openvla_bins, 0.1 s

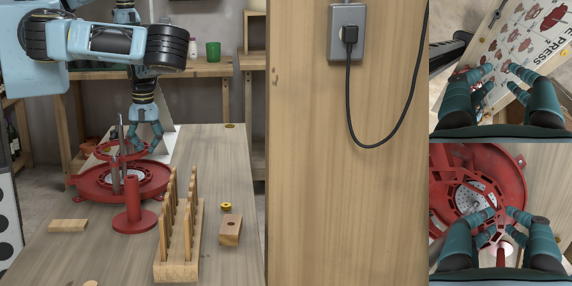R -196 11 1429, 1 94 33, 100 -1 -2, 13, tips 18 -15 130, 19 15 130, -19 15 130, -19 -13 130. L -288 -318 1681, 3 94 33, 79 -22 57, 24, tips 19 20 131, 19 -20 131, -19 -20 131, -19 20 131. Base. Camera 596, -3 -94 -33

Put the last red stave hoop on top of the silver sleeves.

128 128 128 128 128 128 0 127 112 136 129 152 145 129 152 144 129 106 144 128 128 128 128 128 128 55 128 128 128 128 128 128 128 128 128 128 128 128 128 128 128
